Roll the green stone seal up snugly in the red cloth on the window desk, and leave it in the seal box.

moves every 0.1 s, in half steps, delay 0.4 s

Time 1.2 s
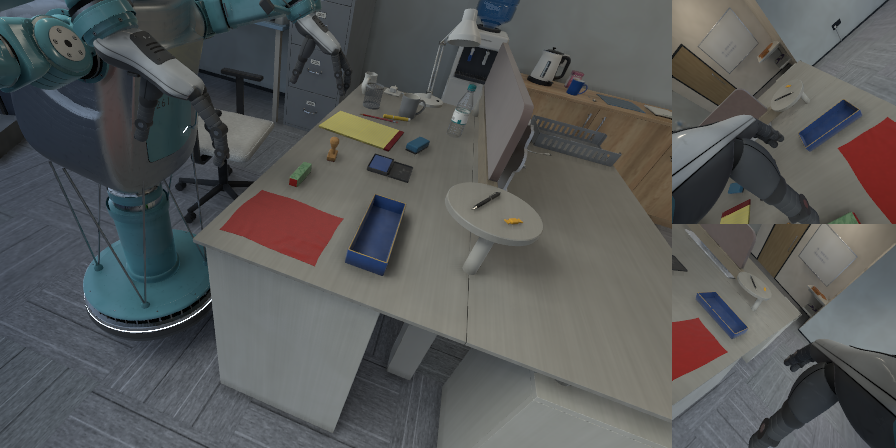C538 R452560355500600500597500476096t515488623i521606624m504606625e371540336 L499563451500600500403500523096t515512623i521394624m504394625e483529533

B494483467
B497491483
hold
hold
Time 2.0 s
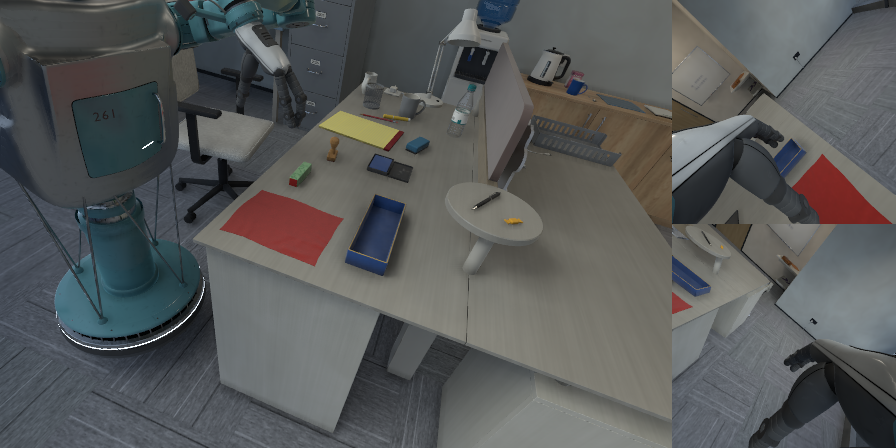C538 R410560324500600500589500454096t515488623i521606624m504606625e322540324 L479563406500600500411500546096t515512623i521394624m504394625e482529485

R510554511500484500500t500511501i500489501m500489500e490520501 L510530534t500489501i500511501m500511500
R515580518500480500500t500511501i500488501m500488500 L514546550500496500500t500489501i500512501m500512500
R517594522500480500500t500513500i500488500m500488500 L515556560t500488500i500512500m500512500
R519602526500480500500t500512500i500489500m500488500 L515558565500496500500t500488500i500511500m500512500
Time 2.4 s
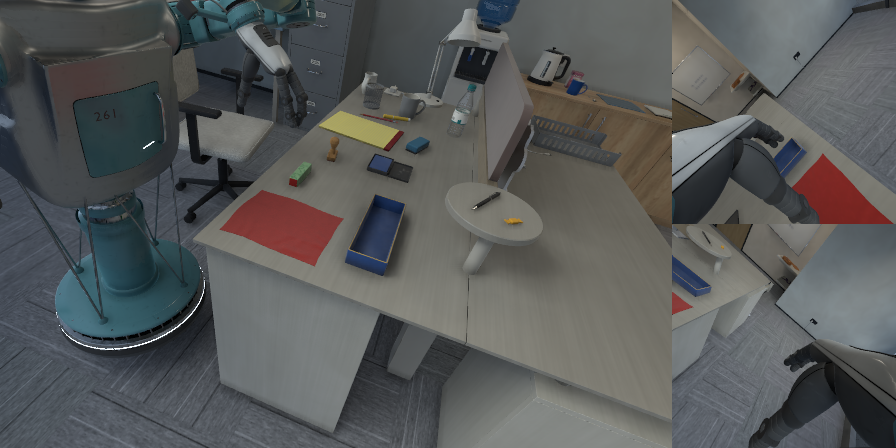C538 R411560325500600500589500455096t515488623i521605624m504606625e323540324 L479563406500600500411500546096t515512623i521395624m504394625e482529485

R524602531500480500500t500512500i500489500m500488500 L516560563t500488500i500511500m500512500
R527596540500480500500t500512500i500489500m500488500 L517560564502496501500t500496500i500501500m500501500
R534588548501480498500t500511500i500489500m500488500 L517558564t500488499i500507499m500503499
R540578557501478498500t500502500i500498500m500499500 L516558566500496500500t500497500i500503500m500504500
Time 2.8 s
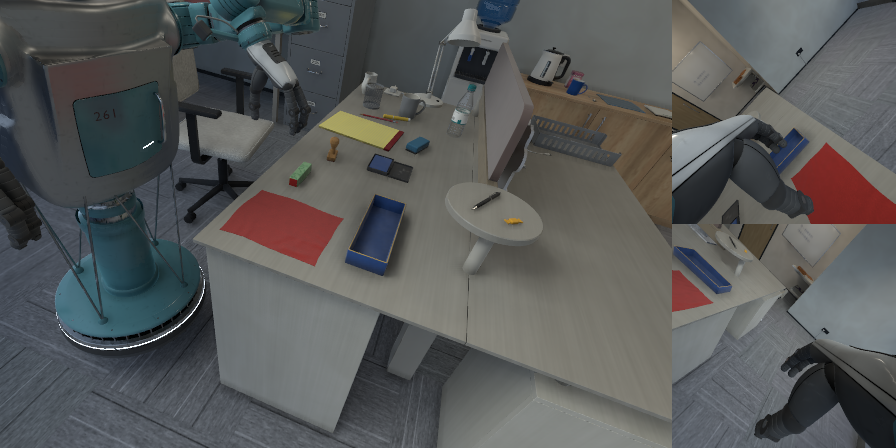C538 R414578328500600500595500468072t515503624i521590626m504591625e320541325 L482573417500600500410500544072t515497624i521410626m504409625e485534495

R548568564500480500500t501511499i500493499m500497499 L517558564500496500500t500494500i500505500m500504500e487530572
R553556571500480500500t500502500i500497500m500497500 L516558563500496500500t501485498i500511499m500508499e483528571
R556544578500480500500m500499500 L516558563t500502500i500499500m500501500e477528573
R553534586498480499500t500509498i500493498m500495499 L516558566500496500500i500496500
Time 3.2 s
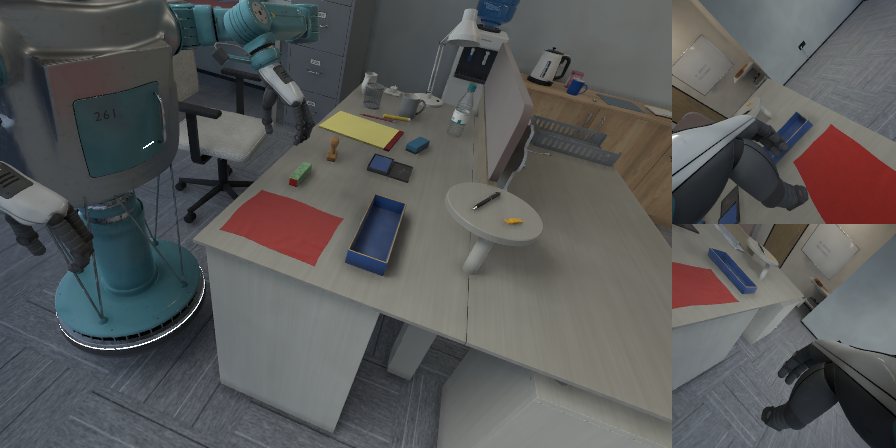C538 R420597337500600500598500482043t515517624i521576626m504576625e325547322 L485585431500600500409500541052t515485624i521419625m504416625e485543509

R551528594498480499500t499500500i500501500m500499500 L516560566
R547526596500480500500t500498500i500502500 L516560566502496501500
R548526594500480500500i500504501 L517558564
R549528593500480500500 L517558564500496500500
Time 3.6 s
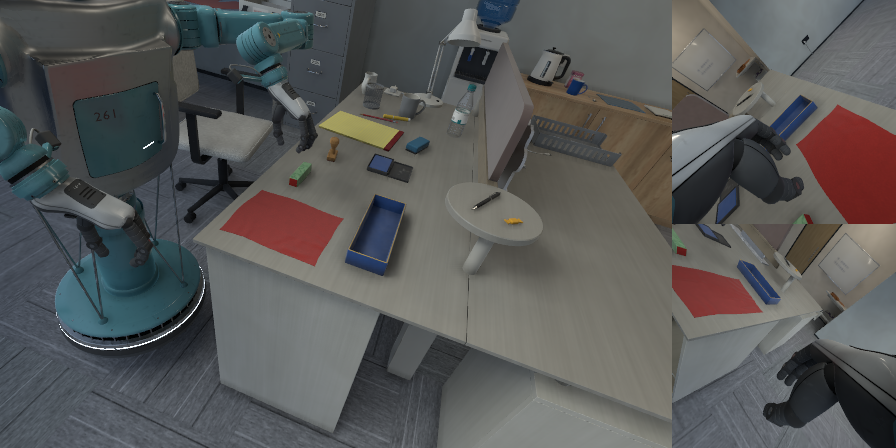C538 R431608352500600500600500497038t515520624i521573626m504575625e341571318 L489597444500600500408500539042t516480624i521424625m504422625e482549524

R548526590500480500500 L516558563
R546524579500480500500 L513556559500496500500
R540520566501480498500 L514548555
R530516551501478498500 L511540544500496500500
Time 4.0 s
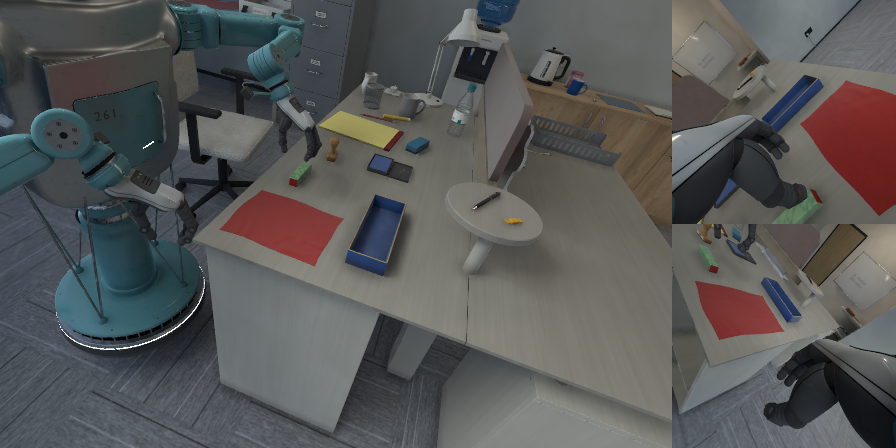C538 R443615375500600500599500513037t515520624i521573625m504573625e368590325 L493611459500600500407500536051t515486624i521420625m504420625e472557542

R520510536501480498500 L510530534
R512506519500488500500 L505518519
L503506507501498498500
R500500500 L500500500
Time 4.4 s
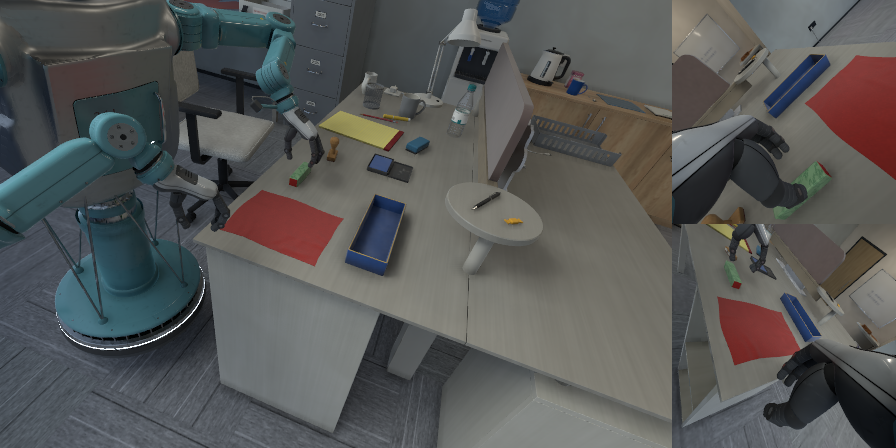C538 R450619388500600500597500526038t515520624i521573625m504573625e379595331 L495620470500600500406500535051t515486624i521420625m504420625e466558550

L498500499500500500500
hold
hold
L502514501t500494500i500505500m500505500
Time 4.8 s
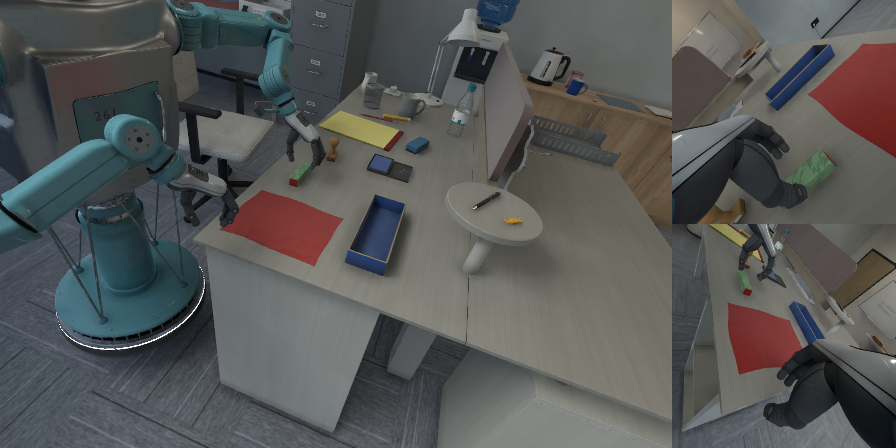C538 R453620392500600500594500533038t515520624i521573625m504573625e383596333 L496624473501600500406500533051t515486624i521420625m504420625e462559553

L502530504
L502538504i500505500m500505500
L501536503t500496500i500505500m500505500
L499528502t500496500i500505500m500505500
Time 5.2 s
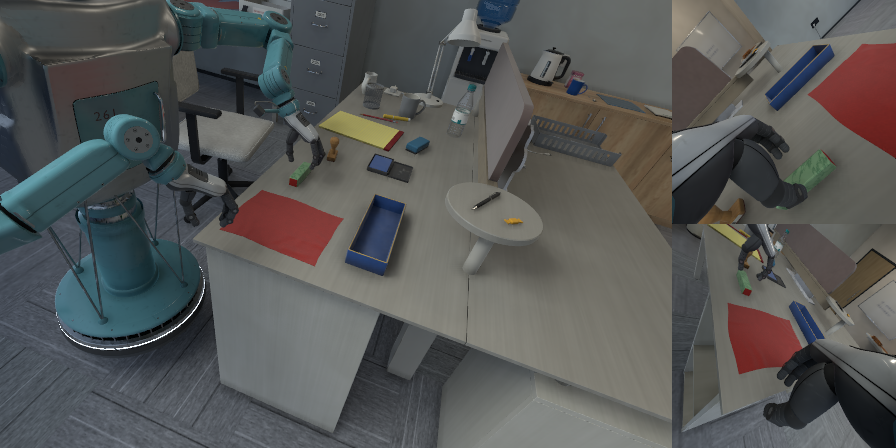C538 R453620391500600500594500533038t515520624i521573625m504573625e383596333 L496624473500600500406500533051t515486624i521420625m504421625e462559553

L500520500i500505500m500505500
L500510500t500496500i500505500m500505500
L500506500t500496500i500505500m500505500
Lt500496500i500505500m500505500
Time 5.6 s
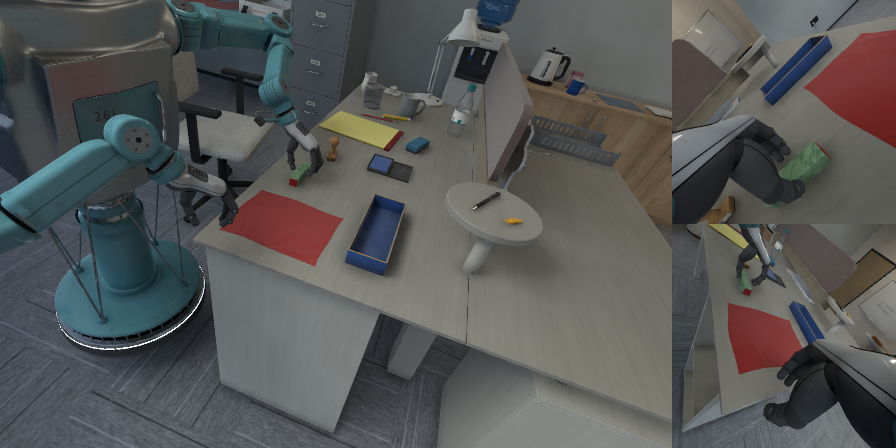C538 R453620391500600500594500533038t515520624i521573625m504573625e383596333 L496632474500600500406500533036t515479624i521428625m504428625e463561552

Lt500501500i500505500m500505500
Li500505500m499500500
Lt500494499i500502499m500501499
Lt501482496i500507498m500503499
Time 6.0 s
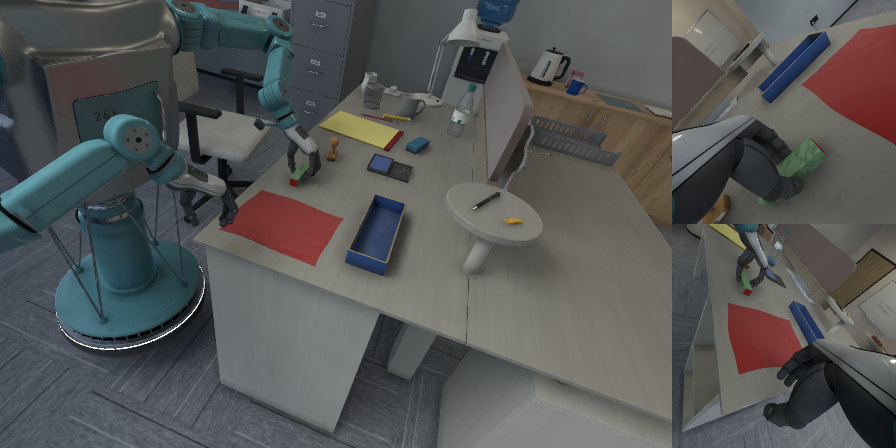C538 R453620391500600500594500533038t515520624i521573625m504573625e383596333 L496633474500600500406500533027t515476625i521433625m504434625e463562552

L500498500t502473492i499513495m501507497
L500494500t502473492i499515495m500508497
L500488500t502474491i499517494m500510496
L500470500
L500458500
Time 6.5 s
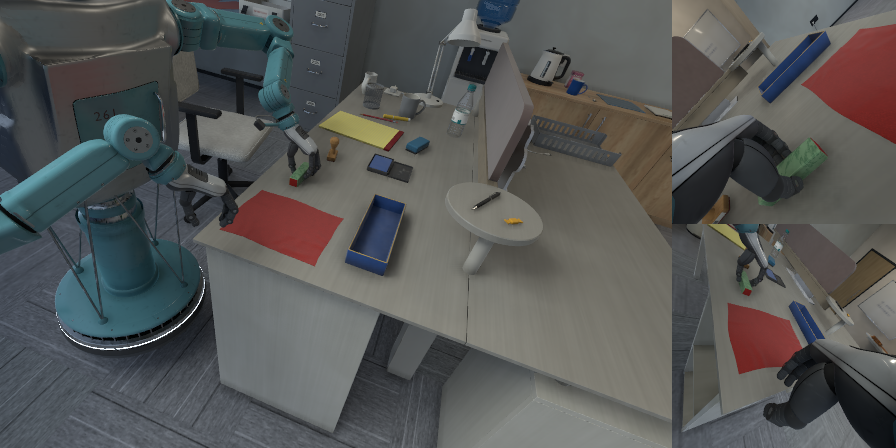C538 R453620391500600500594500533038t515520624i521573625m504573625e383596333 L496633474500600500406500533024t515475624i521436625m504435625e463562551

L500466500
hold
hold
hold
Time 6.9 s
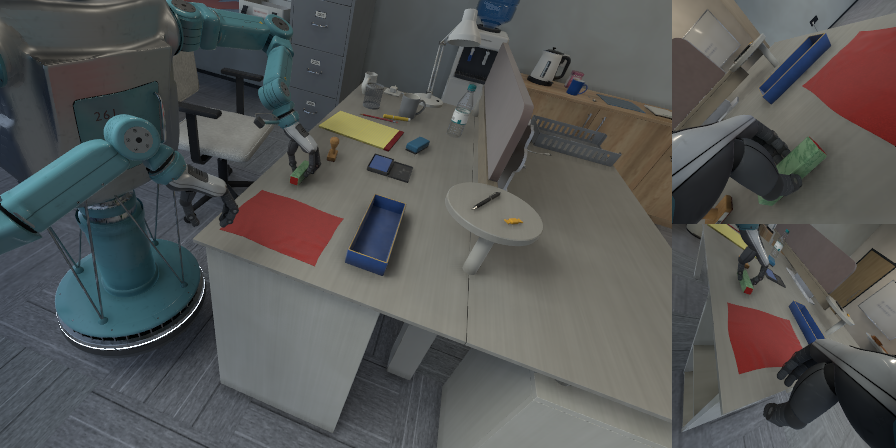C538 R453620391500600500594500533038t515520624i521573625m504573625e383596333 L496629474500600500406500533022t515473624i521436625m504436625e462560553

L498498473e524502475
L495496443e547504453
L492496416500502500500e562512428
L489498402e567516412
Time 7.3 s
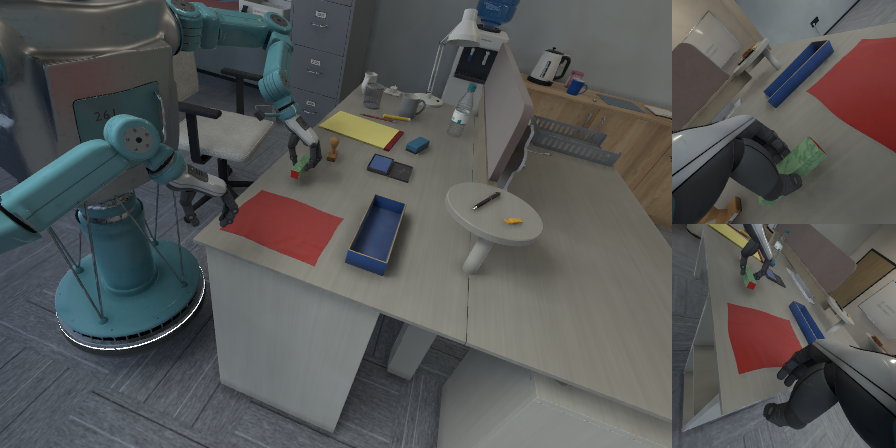C538 R453620391500600500594500533038t515520624i521573625m504573625e383596333 L496627474500600500406500533022t515473624i521436625m504436625e462560553

L489498395e565516399
L490496393
L488494392
L487496394500502500500
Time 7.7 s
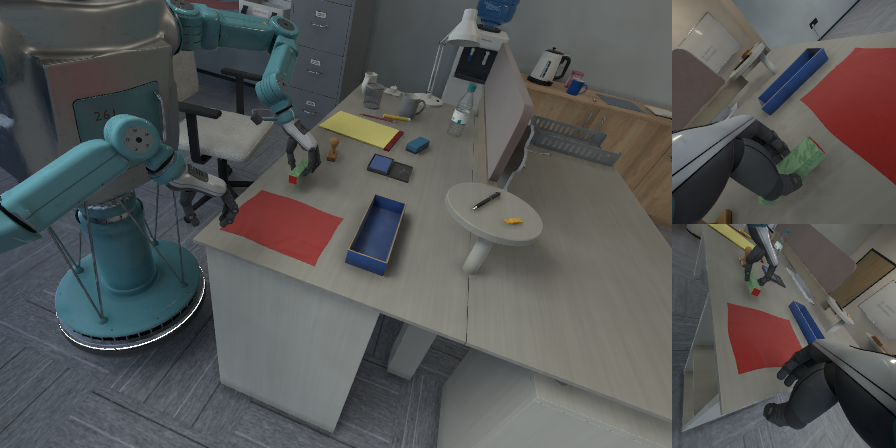C538 R453620391500600500594500533038t515520624i521573625m504573625e383596333 L495626464500600500406500534022t515473624i521436625m504436625e470561544

L488498397e526510394
L488502404e516508400
L491514422e506512420
L493528442e499520443
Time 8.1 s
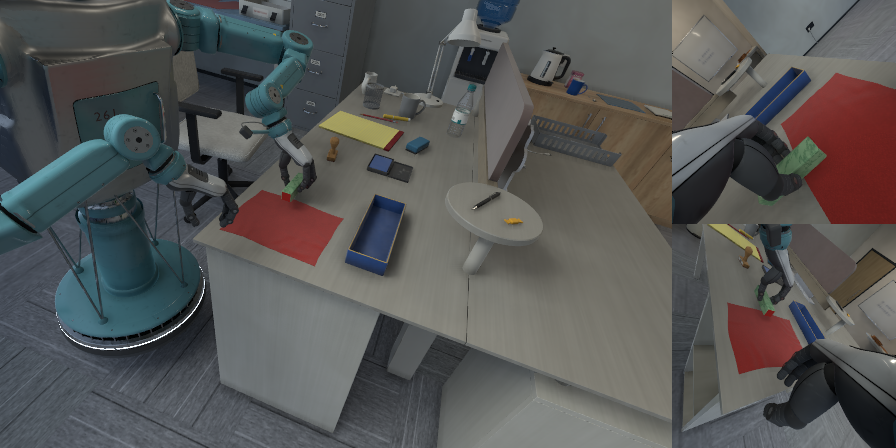C538 R453620391500600500594500533038t515520624i521573625m504573625e383596333 L493626442500600500406500534022t515473624i521436625m504436625e482565522

L496534467498502499500e498520468
L499528486
L499516497
L500504500
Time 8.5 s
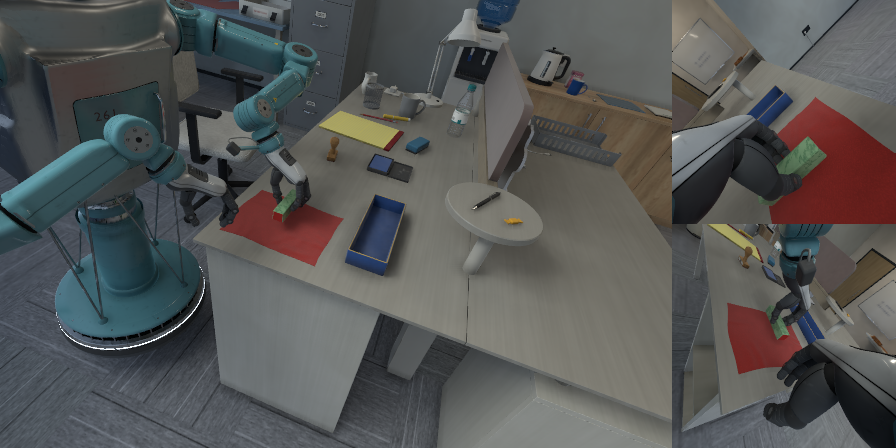C538 R453620391500600500594500533038t515520624i521573625m504573625e383596333 L491627422500600501406500535022t515473624i521436625m504436625e486567501

hold
hold
hold
hold
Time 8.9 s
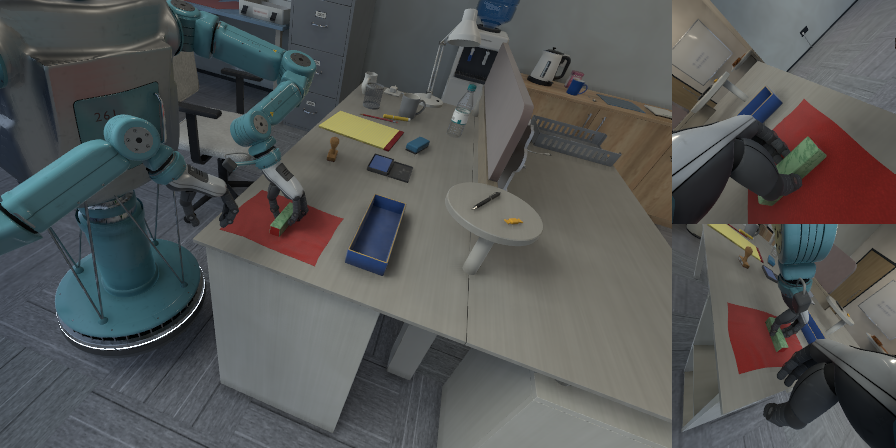C538 R453620391500600500594500533038t515520624i521573625m504573625e383596333 L490633418500600500406500535022t515473624i521436625m504436625e485571496

hold
L502498501
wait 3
Lt501487497i500509498m500505499
L499496502t500499500i500501500m500501500
L499494502t500501500i500499500m500499500
R501500503 L500490500t500501500i500499500m500498500
R504506509500498500500 L500478500t500501499i500498499m500498499
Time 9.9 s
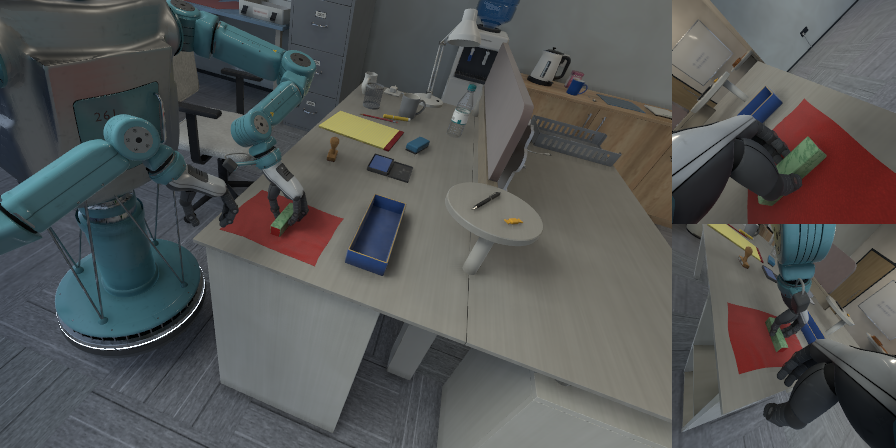C538 R453620391500600500594500533038t515520624i521573625m504573625e383596333 L490633418500600500406500535022t515473624i521436625m504436625e485571497

R507512516500494500500 L499470502499502502500t500502500i500497500m500497500
R512516523500492500500 L492472509499516502500t500506500i500493500m500494500
R515520530500492500500 L483478520502530501500t500504500
R518522532500494500500 L471482536500538500500m501496500
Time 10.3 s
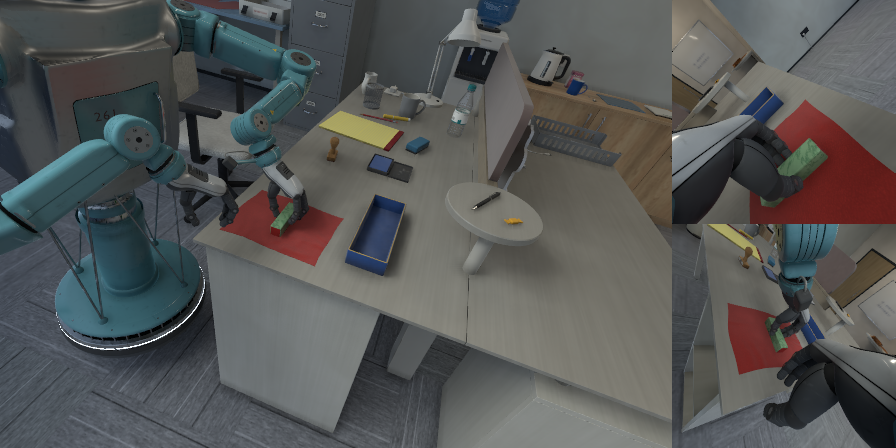C538 R453620392500600500594500533038t515520624i521573625m504573625e383596333 L490632418500600500406501535027t515476625i521434626m503434626e485570497

R515522533501494498500 L464484548500540500500e495476574
R515522533501494498500 L462492559500540500500
R515522533500492500500 L463500564500540500500
R515522533500492500500e521500515 L462506566502540501500
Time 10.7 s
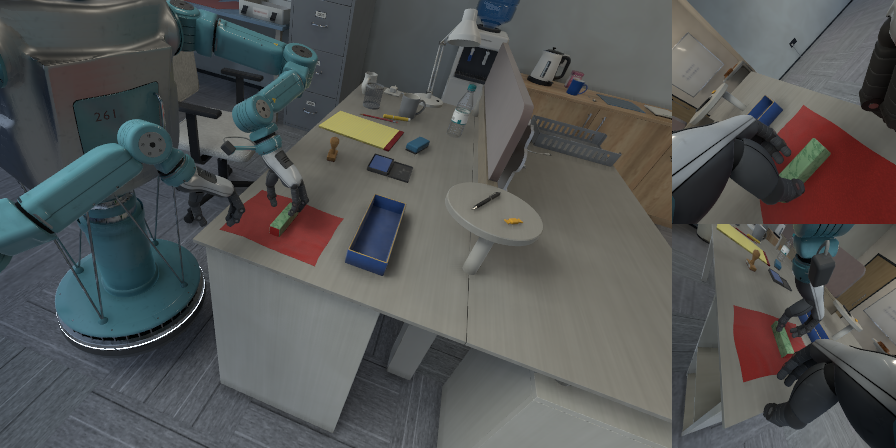C538 R456624398500600500592500538038t515520624i521573625m504573625e387598337 L487625422500600500414500551038t515480624i521427626m504428625e486567505

R516520531500494500500e523490509 L464510563502540501500
R514518527500494500500 L472520551500540500500
R512516523500492500500 L480532537499540502500
R510512518500492500500 L490536520501540503500
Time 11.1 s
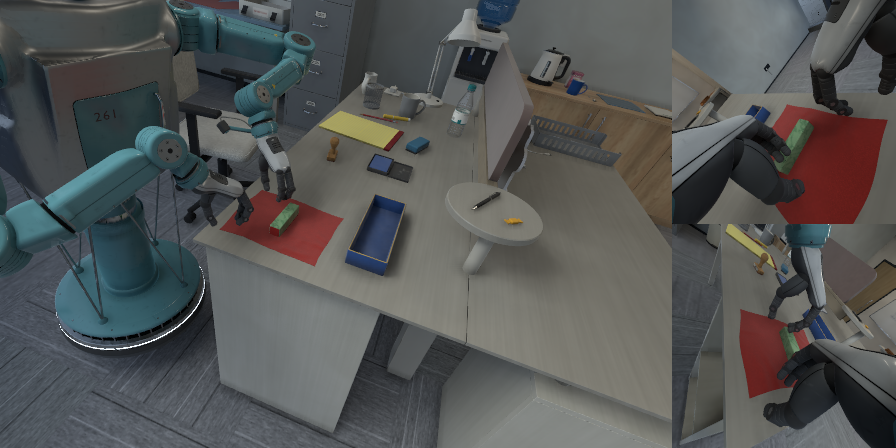C538 R459628404500600500590500543038t515520624i521573625m504573625e390600341 L480625433500600499430501571038t515480624i521427626m504427625e483564519

R507510511501494498500e510492499 L498534508500536500500
R503512507e507488492 L500526500500524500500
R501516503e502490492 L500520500
R500514500 L500514500
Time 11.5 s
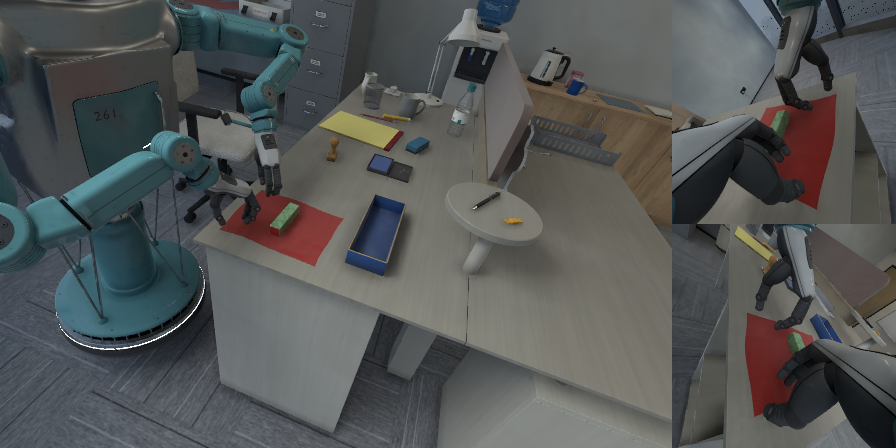C538 R461632409500600500588500547038t515520624i521573625m504573625e394599343 L475630443500600500454500589038t515480624i521427626m504427625e477563534

R498510499 L500510500
R498506499 L500506500
hold
hold
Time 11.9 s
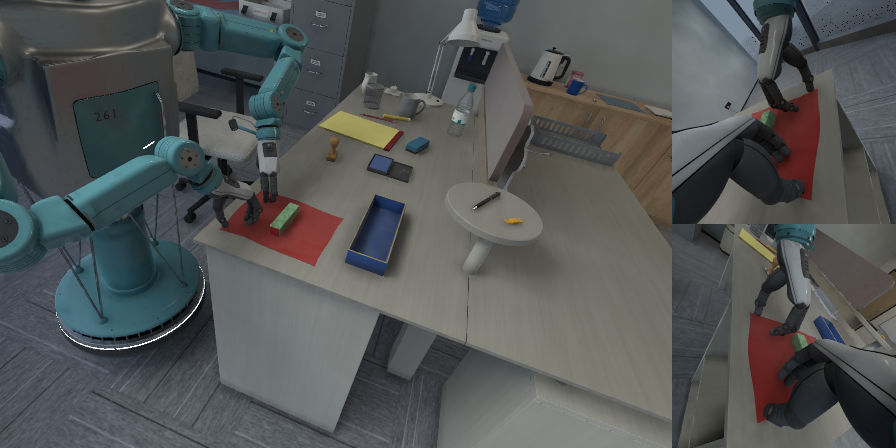C538 R462635411501600500587499549038t515520624i521573625m504573625e396598343 L475635443500600500467500594038t515480624i521427626m504427625e476563535

R501502498 L500504500
R501504498
R500506500 L500506500
hold
Rt499500501 Lt500499500i501500500
hold
Lm499499500
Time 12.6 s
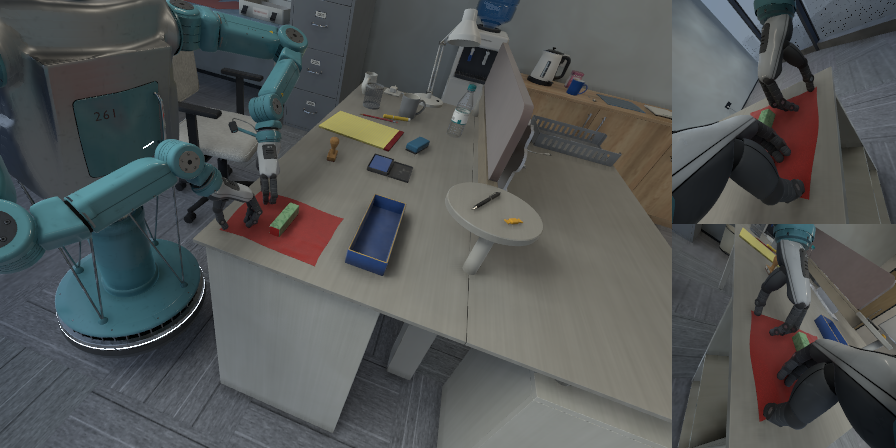C538 R462636410501600500587499549038t515520624i521573625m504573625e395598342 L475636443500600500467500594038t515480624i521427625m504427625e476564535

R502506501t500506500i500495500m500495500 Lt500495500i500505500m500505500
R503508502 L501506498
R507508504t500507500i500495500m500495500 L502506497i500505500m500505500
R507508504t500507499i500495500m500495500 L502506497t500496500i500505500m500505500
R507508504t500507499i500495500m500495500 L503506495t500496500i500505500m500505500
R507508504t501507499i500495500m500495500 L503506495t500496500i500506500m500505500
R507508504i500494500m500495500 L503506495t500496500i500506500m500505500
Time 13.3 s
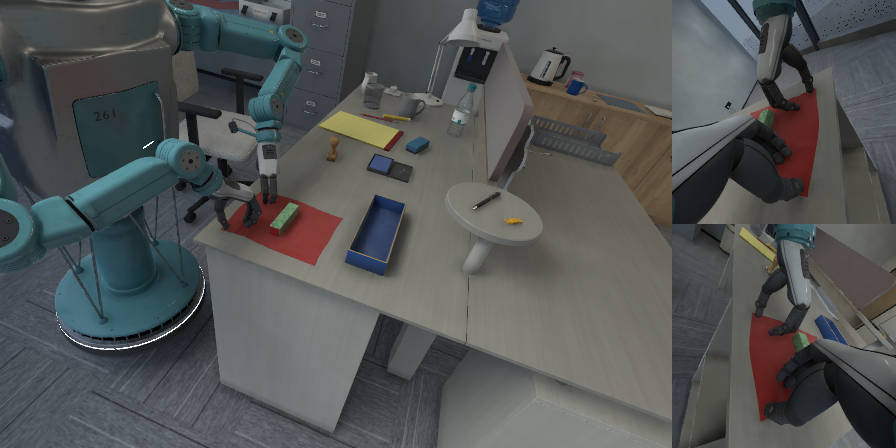C538 R462636411500600500587500549032t515522625i521569625m504569625e396598343 L475636443500600500467500594031t515477624i521430626m504431625e476564534

R507506504t501505500i500495500m500495500 L503506495t500496500i500506500m500505500
R507506504i500494500m500495500 L503506495t500495500i500507500m500505500
R505506503t500504500i500494500m500495500 L502506497t500495500i500507500m500505500
R505506503t500505500i500494500m500495500 L502506497t500495500i500507499m500505500
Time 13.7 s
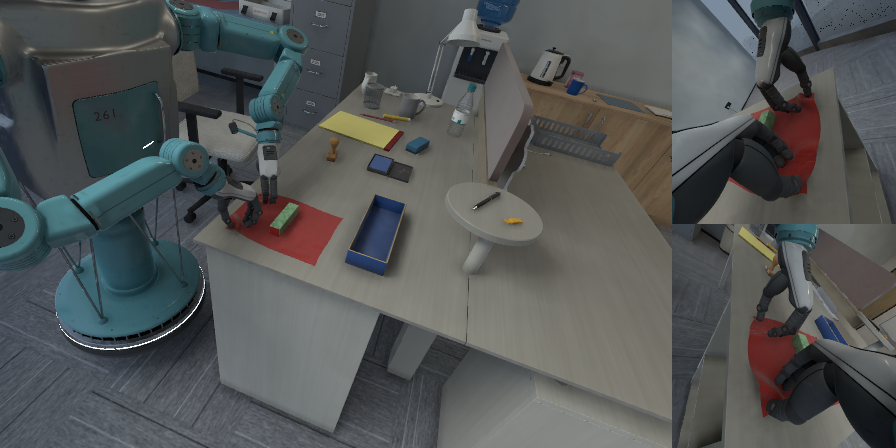C538 R464636412500600500587500549021t514527624i521563625m504563625e397598344 L475636441500600500467500594023t515474624i521435626m504437625e477564533

R507506504t500506500i500494500m500495500 L502506497t500495500i500508499m500505500
R507506504t500506500i500493499m500495500 L503506495t500495500i500508499m500505500
R507506504t500506500i500493499m500495500 L503504495t500495500m500505500
R505504503t501507500m500495500 L503504495t500495500i500506499m500505500
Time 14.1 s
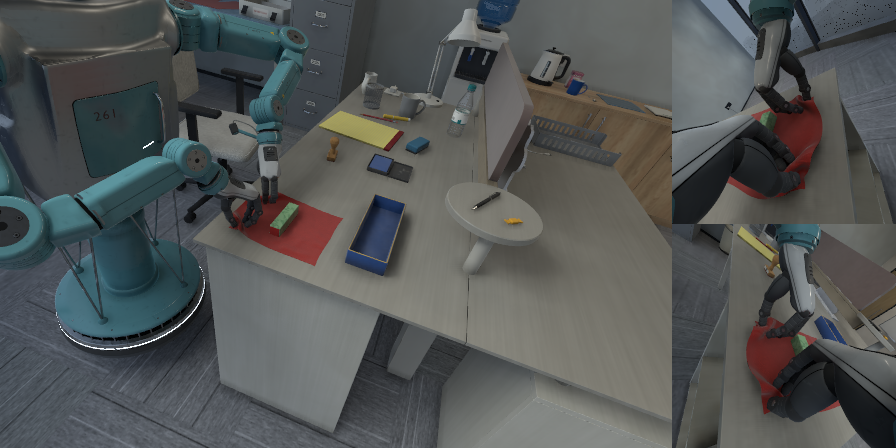C538 R465636412501600500587499549011t515530625i521556626m504557625e398598345 L476636440500600499467501594011t515468624i521442626m504443625e478564532

R505504503t501507500m500495500 L502502497t500495500i500504499m500505500
R503500502t501505499i500499500m500498500 L502498497t500494500
R502492501t501512497i499494498m500496498 L501490498t501493498i499505498m500503499
R504478498t502518494i499490496m500494497 L504476498t502485495i498510496m500505497e502482501
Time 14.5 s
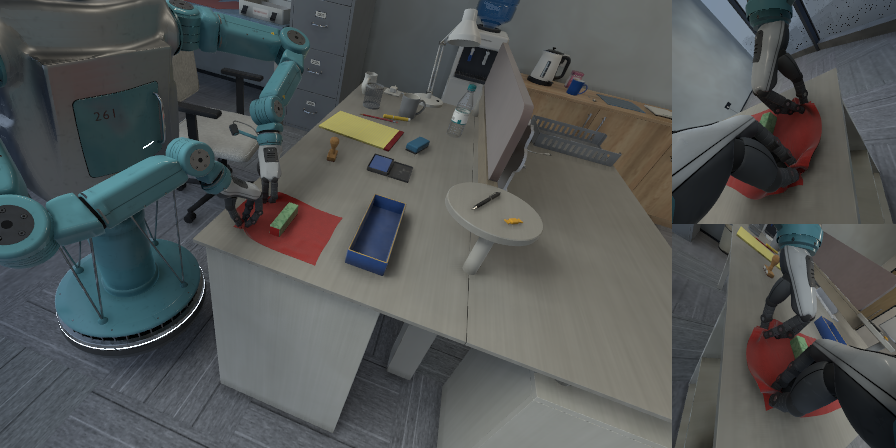C538 R466636413501600500587499549000t514535625i521548625m504550626e399598346 L476636439500600500467500594000t515463625i522450626m504450626e478565531

R509462496t502522492i498486494m501493496 L508462498t502479492i498514494m501507496e503472499
R508464498 L509466496i498515494m501507496
R505480499 L505482499
Ri496488495
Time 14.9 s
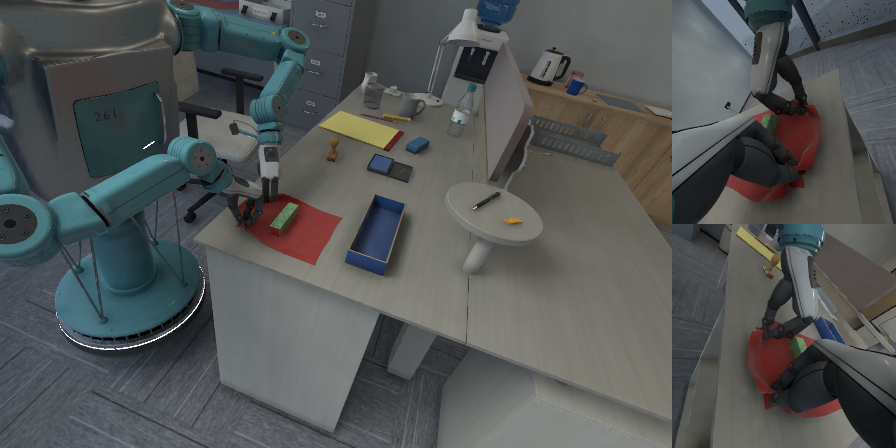C538 R467634413501600500587499549000t515537626i522549625m504548626e400597345 L476633438500600500467500594000t514463625i522450626m504452626e479563530

R500500500
hold
hold
hold
